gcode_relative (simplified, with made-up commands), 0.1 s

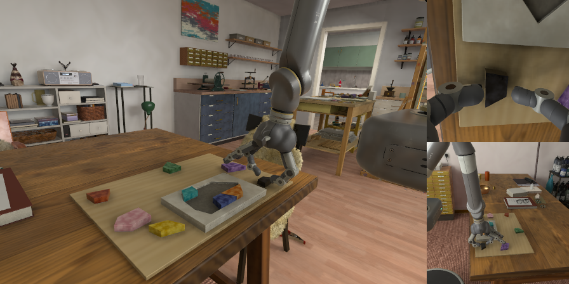R 427 5 788, 14 2 -99, 98 15 15, 32, tips 0 -29 158, 30 124 157, 0 27 161, -30 124 157. Camera 42 543 1070, 73 -63 -27, -64 -77 4

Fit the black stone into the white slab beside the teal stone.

G91 G1 X0.3 Y0.1 Z-1.3 A0.0 B0.0 C0.0 S32.2
